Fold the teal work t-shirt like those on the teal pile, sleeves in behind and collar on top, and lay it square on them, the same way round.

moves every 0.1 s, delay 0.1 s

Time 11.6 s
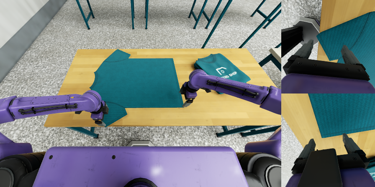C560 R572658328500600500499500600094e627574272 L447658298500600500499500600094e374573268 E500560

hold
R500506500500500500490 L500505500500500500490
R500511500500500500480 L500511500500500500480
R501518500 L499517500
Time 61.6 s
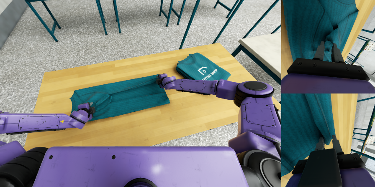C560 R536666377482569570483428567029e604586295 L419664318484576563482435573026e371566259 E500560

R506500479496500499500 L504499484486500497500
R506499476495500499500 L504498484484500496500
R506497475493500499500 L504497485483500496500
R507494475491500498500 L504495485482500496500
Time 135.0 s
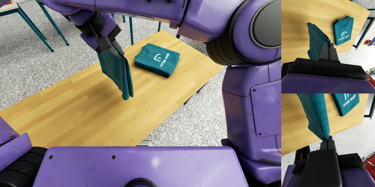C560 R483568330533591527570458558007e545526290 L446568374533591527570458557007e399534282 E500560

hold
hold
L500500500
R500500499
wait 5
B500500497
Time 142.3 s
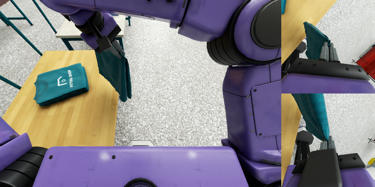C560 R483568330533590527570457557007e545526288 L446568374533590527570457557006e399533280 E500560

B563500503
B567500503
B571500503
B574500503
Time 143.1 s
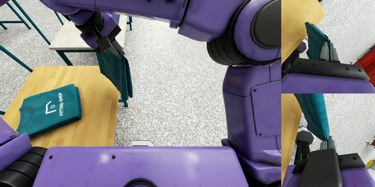C560 R483568330533590527570457557007e545526286 L446568374533590527570457558006e399533278 E500560

B580501504
B580500502
B578500500
B576500502
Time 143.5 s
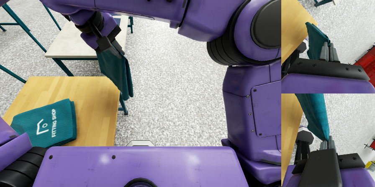C560 R483568329533590527570457557007e545526286 L446568374533590527570457558006e399533278 E500560

B574500504
B571500503
B567500503
B563500503
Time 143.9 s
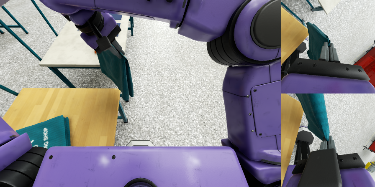C560 R483568329533591527570458557007e545526286 L446568374533591527570457558006e399533279 E500560

B559500503
B554500502
B548500502
B542500502
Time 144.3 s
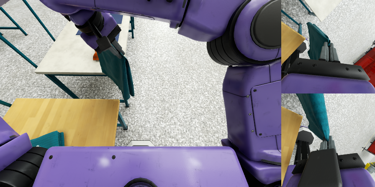C560 R483568329533591527570458557007e545526287 L446568374533591527570458558006e399533279 E500560

B536500502
B530500501
B523500501
B516500501
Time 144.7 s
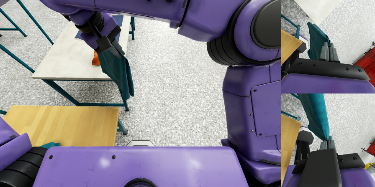C560 R483568329533591527570458557007e545526288 L446568374533591527570458558006e399533281 E500560

B509500500
B504500500
B501500504
B500500511
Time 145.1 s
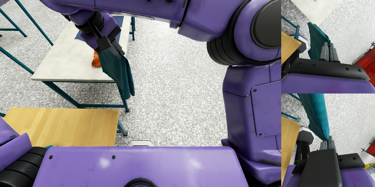C560 R483568329533591527570458557007e545526290 L446568374533591527570457558006e399533282 E500560

B499500519
B500500526
L498500499 B500500532
R499500499 B500500539
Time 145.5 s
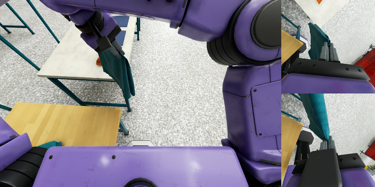C560 R483568329533591527570458557007e545526289 L446568374533591527570457558006e399533283 E500560

R499500499 B500500545
L499499499 B500500551
R499499499 B500500557
B500500563
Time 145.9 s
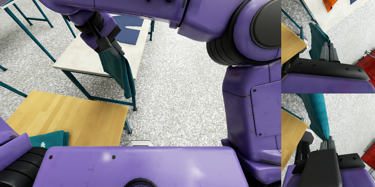C560 R483568329533591527570458557007e546526289 L445568374533590527570457557006e399533284 E500560

B500500568
L499499499 B500500572
R499500499500499500500 L499499499500499500500 B500500576
B500500580
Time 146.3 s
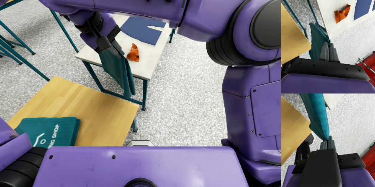C560 R483568329533591527570457557007e546526289 L445568374533590527570457557006e400533285 E500560

B500500583
B500500586
R500499499 B500500589
B500500591
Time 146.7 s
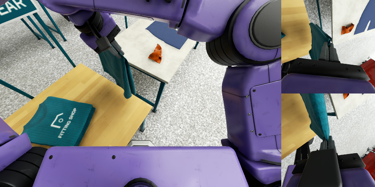C560 R482568329533591527570458558007e546526289 L445568374533591527570457558006e400533285 E500560

B500500592
L500499498 B500500593
B500500594
B500500594
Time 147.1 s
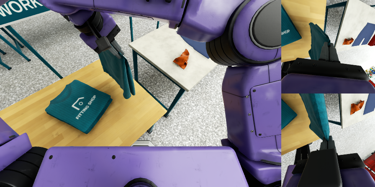C560 R482568329533591527570458557007e547526288 L445568374533591527570457558006e400533285 E500560

B500500592
B500500591
B500500589
B501500588
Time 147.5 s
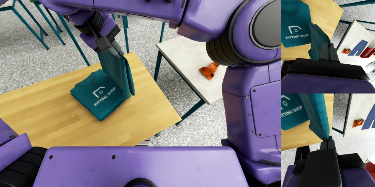C560 R482568329533591527570457557007e546526288 L445568374533590527570457558006e400533285 E500560

B501500584
B500500581
L501500500 B499500577
B500500573
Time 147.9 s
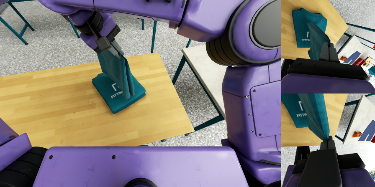C560 R482568329533591527570458557007e546526289 L445568374533590527570457558006e400533284 E500560

L501499499 B500500568
B500500563
B500500558
B500500553
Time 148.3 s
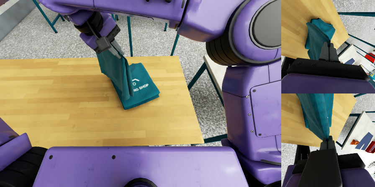C560 R482568329533590527570457557007e546526289 L445568374533590527570457558006e400533284 E500560

B500500547
R502500500 L502499500 B500500540
B500500533
B500500527
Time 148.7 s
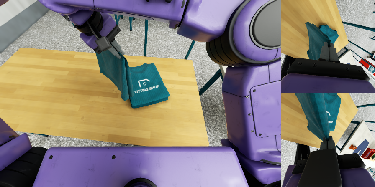C560 R483568329533590527570457557007e545526290 L445568374533590527570457558006e399533283 E500560

B500500520
L501500500 B500500513
R501499499 L502500500 B500500506
L502500500
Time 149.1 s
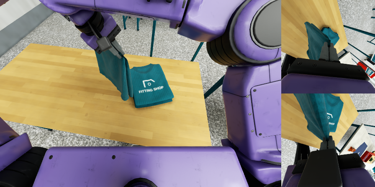C560 R483568330533591527570457557007e545526290 L445568374533590527570457558006e399533282 E500560

hold
hold
hold
R500500500
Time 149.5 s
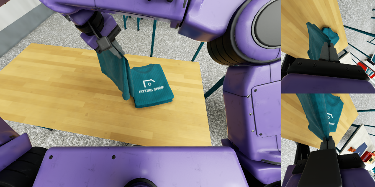C560 R483568329533591527570458557007e545526290 L446568374533591527570457558006e398533282 E500560

hold
hold
hold
hold
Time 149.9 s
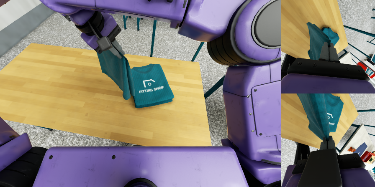C560 R483568330533591527570458557007e545526290 L446568374533591527570457558006e399533282 E500560

hold
hold
hold
hold
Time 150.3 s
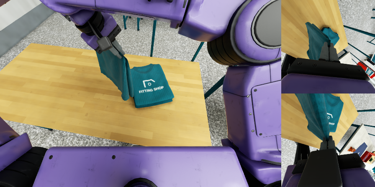C560 R483568330533591527570458557007e545526290 L446568374533591527570457558006e399533282 E500560

hold
hold
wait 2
R504500504500497499500 L501500502500498500500
R508500510501495499500 L501500504501495499500
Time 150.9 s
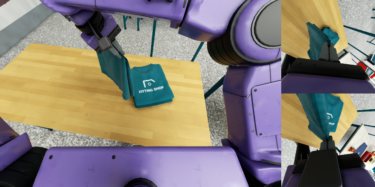C560 R483568330533591527570458557007e545526290 L446568374533590527570457558006e399533282 E500560

R512500515501493499500 L502500506501493499500
R514499518501492499500 L502500507502492498500
R515499520501491498500 L503499508502491498500
R516499522502490498500 L502499508502490498500
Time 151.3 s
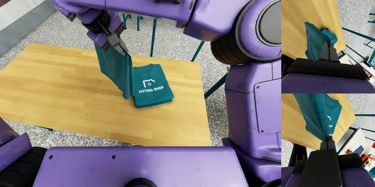C560 R486568334532590531565456562007e548527292 L446568376532590530565456562006e399533282 E500560

R516500523502490497500e517513513 L502499509502490498500
R518500525503490498500 L503500509502489498500
R519500527503489498500 L505500510503489498500
R519500528503489498500 L505500511503488498500
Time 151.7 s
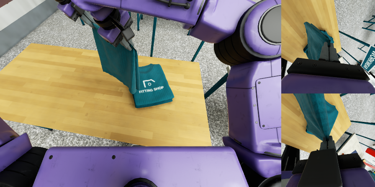C560 R492568342530588536557453568007e553531296 L447568379530588536556453568006e400532282 E500560

R520500530503488498500 L506500511503488498500
R520501530503488497500e519521513 L506500511503488498500
R520501532503487497500e519524513 L507500511503488498500
R520501534504487497500e519526513 L508501512504487498500
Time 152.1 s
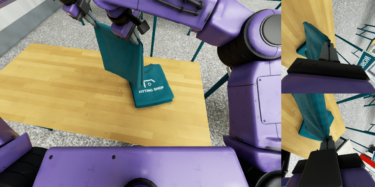C560 R498568352527586543546450573007e560536300 L449568383527586543546449573006e402531282 E500560

R520500535504487498500e519526511 L509500512504487498500
R520500536504487498500e518526510 L509500513504487498500
R521500536504487498500e517526509 L510500513504487498500
R521501537505487498500e516525508 L511501513504487498500
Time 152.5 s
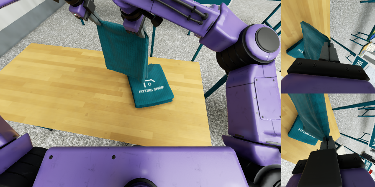C560 R505568363522584550534446577007e566544304 L452568387522584550534446577006e405528283 E500560

R520501538505487499500e516525507 L511502513505487498500
R520501539505487499500e515523505 L512501514505487498500
R520501539505487499500e514523504 L513501514505487499500
R520501539505487498500 L514500514505487499500
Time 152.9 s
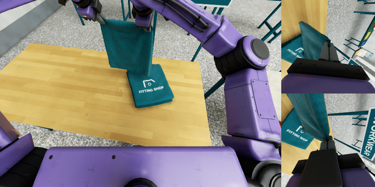C560 R511569376515581556522442578007e571553307 L455569392516581557522441578006e410526284 E500560

R519501540506487499500 L514501514505487499500
R519501540506487499500 L515501515505487499500
R519501541506487499500e510514500 L516502515505487499500
R519502541506487499500e508513500 L518502516505487499500
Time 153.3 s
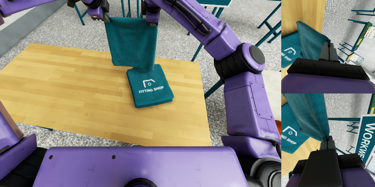C560 R518569389508578562510437577007e574558307 L460570397508577563510437577006e418524286 E500560

R520502543506486500500e504512502 L520502517506487500500
R521503545506486500500e504510500 L521503518506487500500
R521503545507486500500e500509502 L522504518506487500500
R521504544507487500500 L522505518506487500500
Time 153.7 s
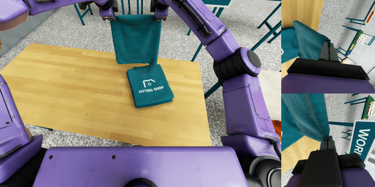C560 R525571404499574567498433574007e576562308 L466571402498574568499432574006e429523289 E500560

R518504541507488501500 L520505518506488500500
R515504538506490501500 L518505517506489501500
R511504532505491501500 L514505515505491500500
R507504526505493501500 L511505512504493501500
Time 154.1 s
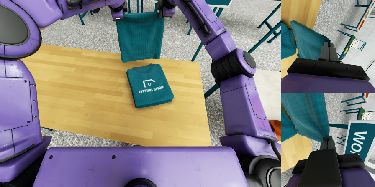C560 R531573417489569571489428569007e574563308 L473572408489569571489428568006e441526293 E500560

R504503520504495501500 L507505510504495500500
R501504515504496501500 L504506508
R500505512 L502506507503497500500
R499506511502498500500 L501507507
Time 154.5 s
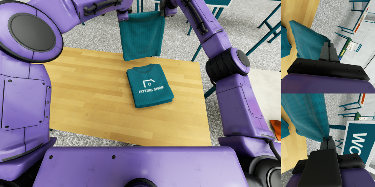C560 R533575424484566573486425565007e569563309 L475574412484567573486425565006e448530296 E500560

R499506510502498500500 L500507506502498501500
R499506509 L499507506
R498507507502499500500 L498508504502499500500
R497507505 L498507503
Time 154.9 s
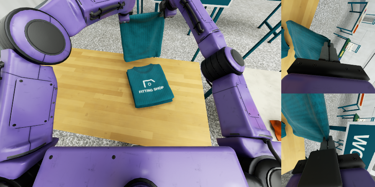C560 R532577427483565574485424564007e565562309 L475577414482565574485424564006e450533297 E500560

R497507503501499500500 L497507502
R496506502 L497506501501499500500
L497504501
R498501500501500500500
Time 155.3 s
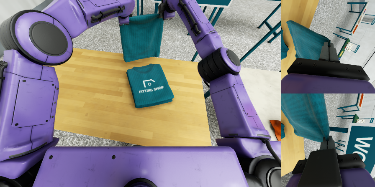C560 R531579429482565574485424563007e563563309 L475579415482564574485423563006e450534298 E500560

hold
hold
hold
hold
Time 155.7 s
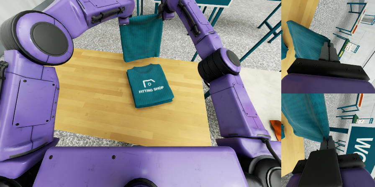C560 R531580429482564575485423562007e563563309 L474580415482564575485423562006e450534298 E500560

hold
hold
L500499499
hold
hold
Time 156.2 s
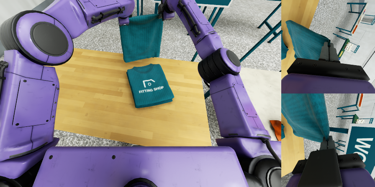C560 R531580429482564574485423562007e563563309 L474580415482564575485423562006e451534298 E500560

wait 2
R499504500 L499504499
R499509499 L499509499
R499515499 L499514499
R500517498 L500517498e498503502
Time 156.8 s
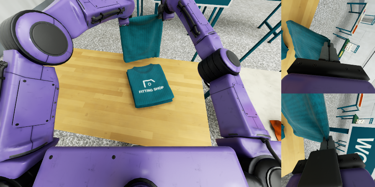C560 R531581429482564575485423562007e564564309 L474581415482564575485423562006e450534298 E500560

R500519498 L500519498
R500519497e512518500 L500520496
R500521494e516519500 L500520494
R501521492 L501521492
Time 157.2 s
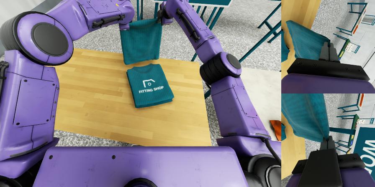C560 R531587428482564575485423562007e567568309 L474587414482564575485423562006e450535298 E500560

R502521488 L502521488
R504520485 L503520485
R505517481 L504516481
R505513478 L505511479
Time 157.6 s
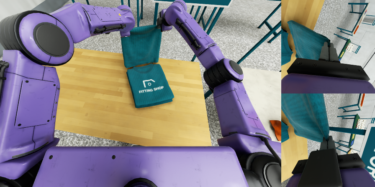C560 R531594425482564575485423562007e574574309 L474594411482564575485423562006e451533297 E500560

R505509475 L506508475
R506507473e531511490 L507505473
R507505472e530511489 L507505472
R507506472e528512488 L507506472
